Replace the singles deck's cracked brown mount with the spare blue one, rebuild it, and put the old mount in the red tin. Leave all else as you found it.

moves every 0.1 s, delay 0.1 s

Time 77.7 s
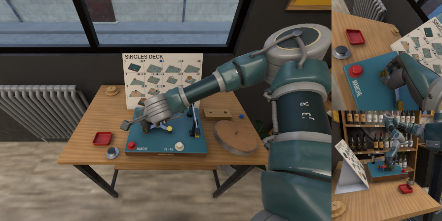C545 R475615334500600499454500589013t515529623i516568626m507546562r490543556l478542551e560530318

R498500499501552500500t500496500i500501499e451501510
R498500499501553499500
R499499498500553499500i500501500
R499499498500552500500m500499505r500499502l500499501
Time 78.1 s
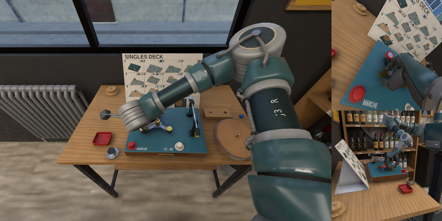C545 R475615335499600500528500596017t514525624i515569625m507546562r490543556l478542551e541532322

R499499499500552500500t501499501m500498507r500498506l501498505
R499500499500552499500m499498507r500499505l500498504e469513502
R499500499500553499500m499500506r500499503l501499506
R499500499500552499500t500499500m500500505r500500502e479512500
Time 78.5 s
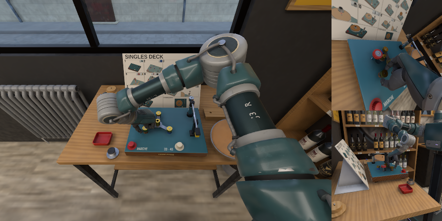C545 R476615334500600500587500549017t515524624i515570625m506543570r490541561l478540555e528538323

R500500499500552500500m500500502r500500502l501499504e483504498
R500500499501552500500m500500502r500500502l500500502
R499499499501551500500r500500502l500500501
R500500499500551500500r500500502
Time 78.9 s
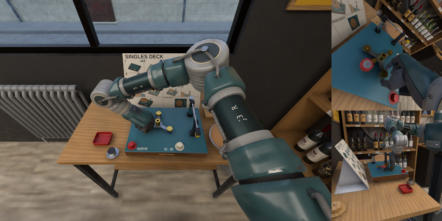C545 R476615334500600500597500474018t515523624i516570625m506543573r490541564l479539559e524541323

R500500500500552500500r500500502
R500501499500552500500e518508503
R500500499501551500500
R500500499501551500500
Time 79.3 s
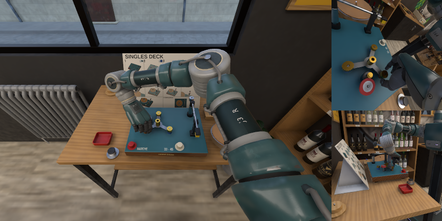C545 R475615334500600500552500414018t515523624i516570625m506543574r490541566l478539559e531545324

R500500499501552501500
R500500499501552501500
R500500499500551501500
R500499499500538501500
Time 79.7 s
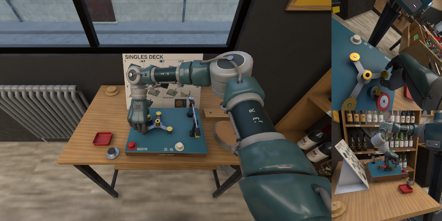C545 R475615334500600500478500402018t515523624i516570625m506543574r490541566l479539559e548546324

R500499498500518501500
hold
R499500499501500500500
hold
